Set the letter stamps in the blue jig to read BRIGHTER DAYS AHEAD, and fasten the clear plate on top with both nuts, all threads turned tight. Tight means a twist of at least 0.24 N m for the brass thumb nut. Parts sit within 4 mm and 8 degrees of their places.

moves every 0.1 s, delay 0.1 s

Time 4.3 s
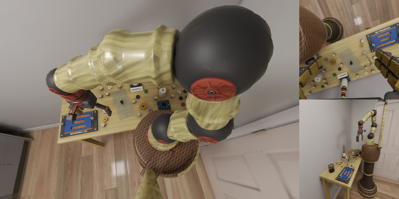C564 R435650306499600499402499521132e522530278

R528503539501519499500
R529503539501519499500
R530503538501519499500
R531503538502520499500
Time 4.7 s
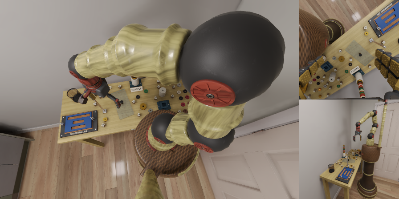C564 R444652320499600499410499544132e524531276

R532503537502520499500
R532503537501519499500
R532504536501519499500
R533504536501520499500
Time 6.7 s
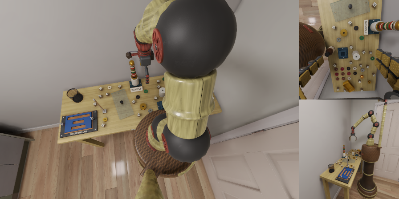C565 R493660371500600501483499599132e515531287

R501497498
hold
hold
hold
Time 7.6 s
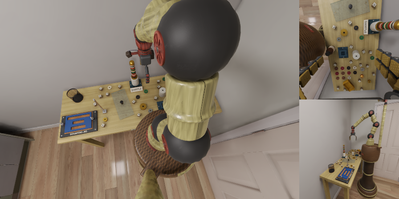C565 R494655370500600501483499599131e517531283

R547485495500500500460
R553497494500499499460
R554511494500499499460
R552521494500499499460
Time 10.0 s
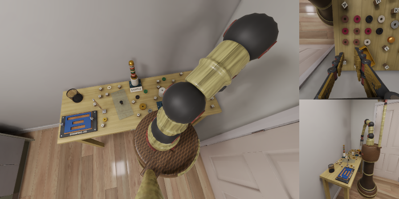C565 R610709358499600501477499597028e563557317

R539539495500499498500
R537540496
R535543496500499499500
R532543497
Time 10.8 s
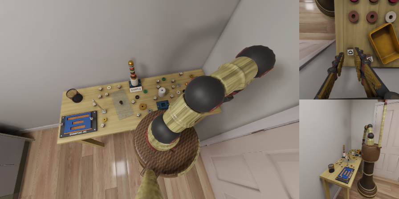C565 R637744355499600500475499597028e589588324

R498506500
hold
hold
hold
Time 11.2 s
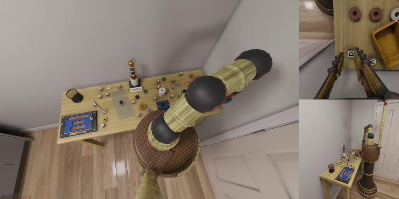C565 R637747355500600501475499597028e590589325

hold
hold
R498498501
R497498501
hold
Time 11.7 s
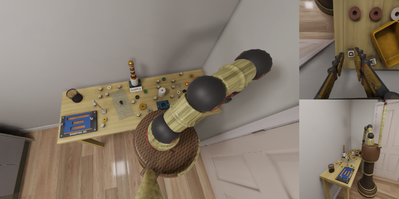C565 R637747355500600501475499597028e590589325

hold
hold
R501504502
R503510504
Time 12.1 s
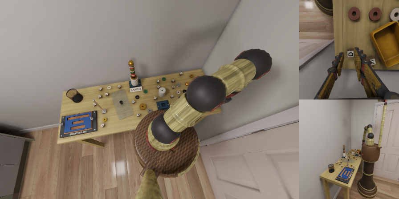C565 R638747356500600501475499597028e590590325

R502515504
R502515503
R500512502
R499508500
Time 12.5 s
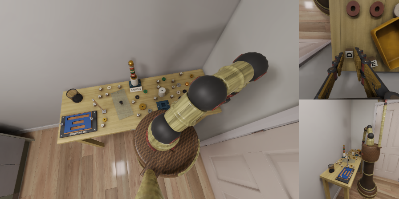C565 R639753357499600500475500597028e592595326

hold
hold
hold
R498499500500500500485
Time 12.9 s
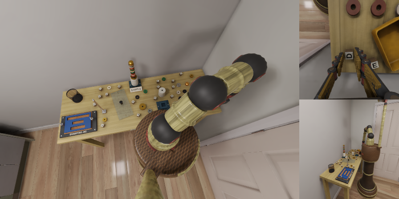C565 R639755357500600501475499597028e592596327

hold
hold
hold
hold
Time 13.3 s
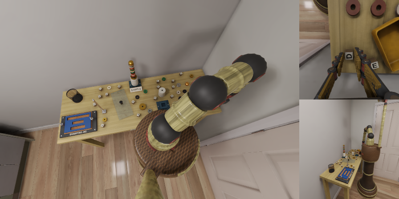C565 R639755357500600501475499597028e592597327

hold
hold
hold
R499498500
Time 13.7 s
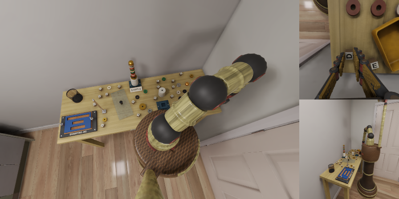C565 R639755357500600501475499597022e592597327

hold
hold
hold
R499490500
R497481500
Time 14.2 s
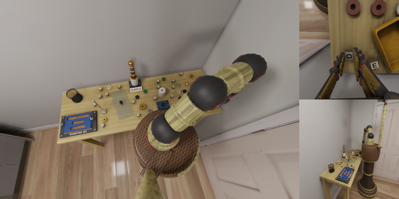C565 R638754357499600500475499597021e592596327

R492467500
R482459500500499500500
R467461501500496500500
R452472502500492500500
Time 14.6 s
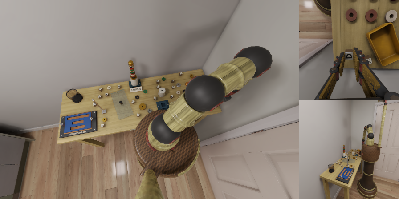C565 R634742357500600501474499597021e587587325

R443483503500488500500
R442486503500485501500
R442488503499483501500
R442488503500482501500
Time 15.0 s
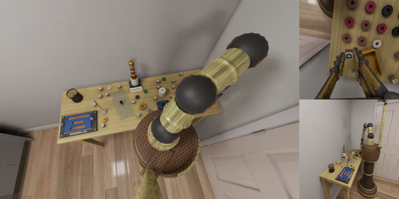C565 R610734359501600501454500589021e572573326

R441489502500482501500
R442488501500482501500
R442488500500482501500
R442488501500482501500
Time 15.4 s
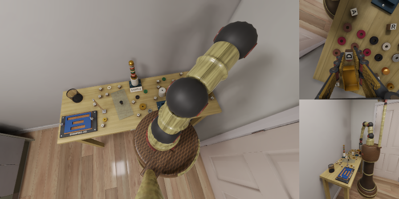C565 R586730360501600501433500574021e559565328

R442489500500482502500
R442489499500482502500
R443489499500482501500
R443489499500482501500
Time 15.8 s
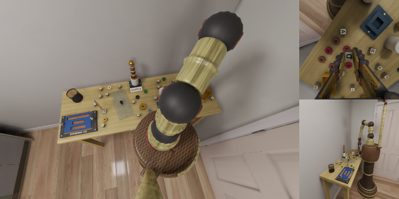C565 R563726360501600501417500555021e545559328

R442489497500482501500
R442489496500482502500
R443489496500482502500
R444489495500483501500
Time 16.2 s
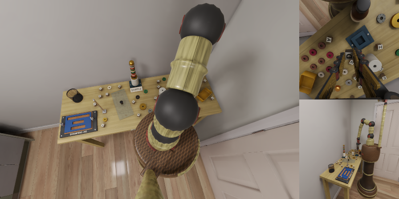C565 R542722359500600501406500535021e534555327

R444489494500483501500
R443489493500482502500
R443489492500482502500
R443489491500482502500
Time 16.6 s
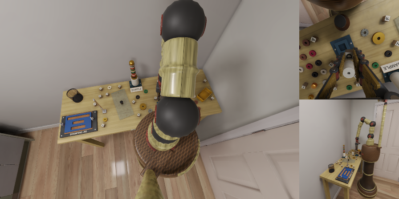C565 R516718357500600501400500508021e517550323

R443489489499482501500
R444489487499482501500
R444490486500482502500
R445491484500482502500
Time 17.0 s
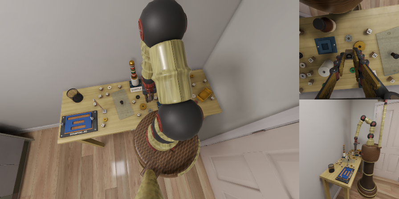C565 R494714353501600501402501482021e505547317

R445491482499482502500
R445491480499482502500
R445493480499482501500
R445495481499482501500
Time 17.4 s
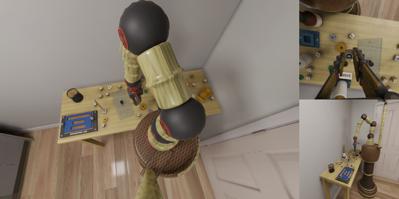C565 R471711345501600501409501458021e495546311

R444496483499482502500
R444497483499483502500
R444499485499483502500
R444501485499482501500
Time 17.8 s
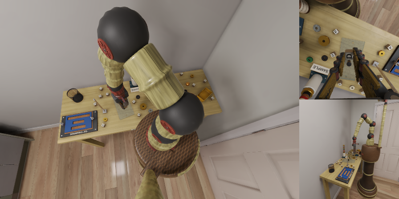C565 R451710339500600500420500439021e487547309

R443502487499482501500
R443502488499482501500
R443503488499482502500
R444504489500482502500
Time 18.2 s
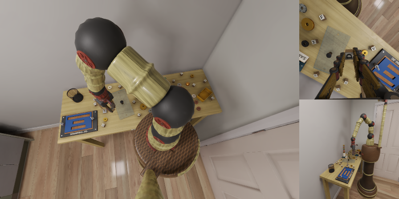C565 R425712333501600500441500419021e471553307

R444504490500482501500
R444505490499482501500
R443505490499482501500
R443506491499482502500
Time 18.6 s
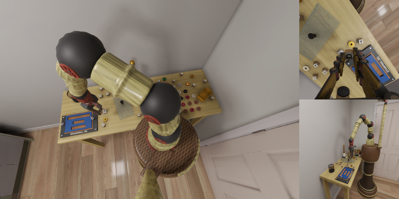C565 R405714329501600499461500408021e461558306

R443507492500482501500
R444507492500483501500
R444507492500483501500
R445507492499482502500
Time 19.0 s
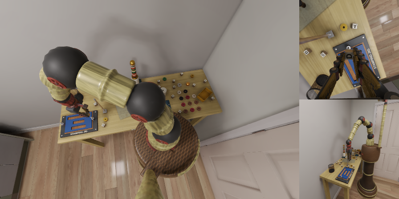C565 R379718325501600499488500401021e444570304

R445508493499482502500
R446509494500483502500
R448515494500485501500
R453521494500488501500
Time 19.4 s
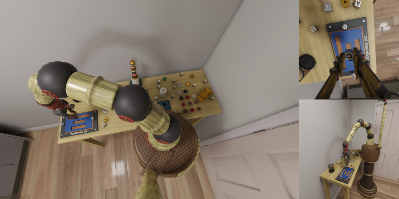C565 R356723322501600499512499401021e432583302

R467529496500493501500
R482531498500497502500
R495525500500499502500
R501514501
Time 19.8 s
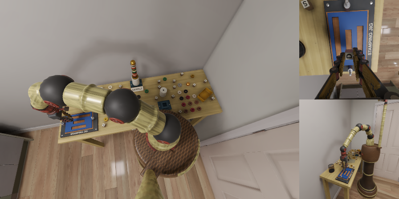C565 R347735321501600499519499402021e425597302

R503505501
hold
hold
hold
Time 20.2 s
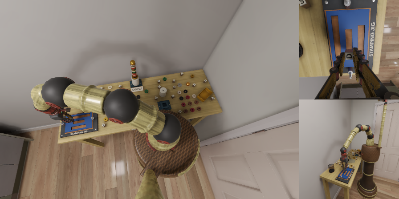C565 R346737321500600499519499402021e424598302

hold
hold
R504498501
R505497501
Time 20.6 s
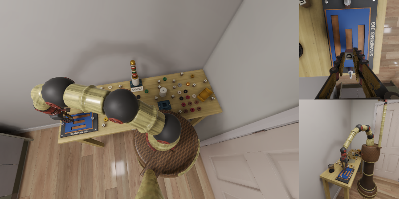C565 R346737321500600499519499402021e424598303

hold
R502497500
hold
hold
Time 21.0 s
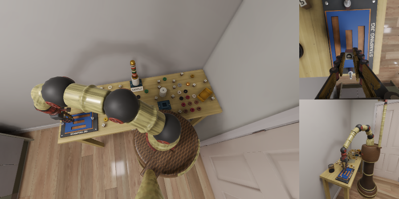C565 R347737321500600499519499402021e424598303

R500502500
R498507499
R497514498
R496519497
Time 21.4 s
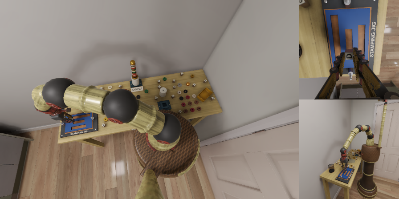C565 R345740321500600499519499402021e423601303

R497520498
R499515499
R501509500
R501505500
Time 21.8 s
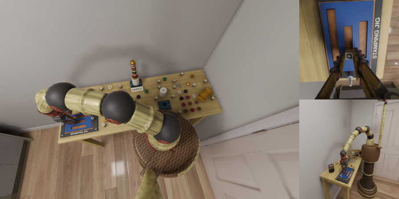C565 R345747320500600499519499402021e421607303

R502504500
R502506500
R502505500
hold
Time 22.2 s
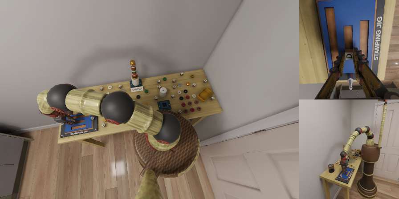C565 R344750320500600499519499402021e420610303

hold
R502500500500499500510
R502500500500499500503
R502499500
R502493500
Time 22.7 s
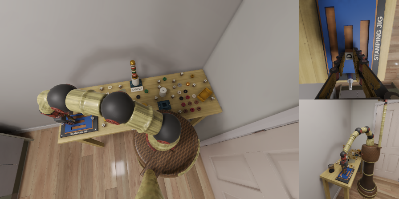C565 R344750320500600499520499402022e420610303

R502483501
R505467507
R512458514500500500504
R520457527500499500500
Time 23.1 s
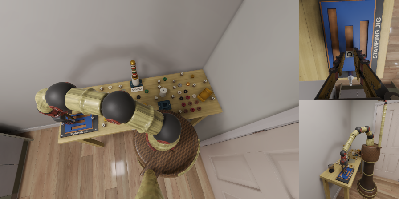C565 R346742322500600499520499402025e424600304

R527465537500497500500
R531475544499496500500
R533483547499495499500
R535490548500495499500
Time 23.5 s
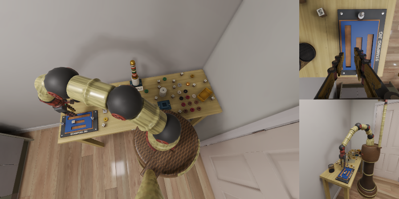C565 R355730337499600499524499403029e431590313

R536495547501495499500
R536497547501495500500
R536498547500495500500
R536503547500495500500
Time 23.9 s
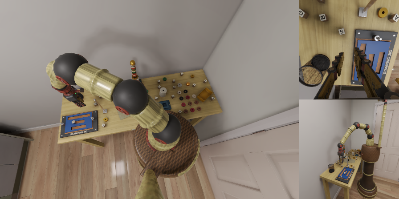C565 R368728354500600499530499405029e437587320

R536510546500495499500
R533519544501495499500
R529525540501495500500
R522531529
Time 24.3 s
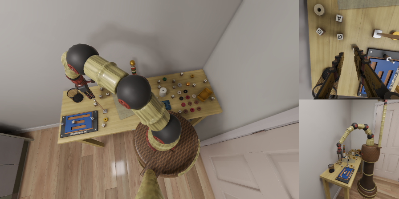C565 R382734375500600499538499407029e443591334

R514530518501498500500
R507524507
R503515501
Re500518500
